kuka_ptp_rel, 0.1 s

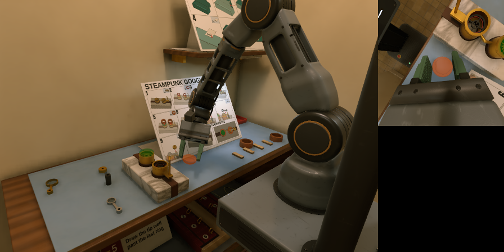R joints -3 28 121 38 59 20, 376 118 934, -35 51 -78, 74 67 11, 45. Torso joints 528. Base. Camera -129 553 1291, 71 -60 -36, -64 -77 3

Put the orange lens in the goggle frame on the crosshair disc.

PTP_REL {A1 -2.37, A2 -2.76, A3 0.54, A4 2.17, A5 -1.01, A6 0.27}
GRIP(39.8)
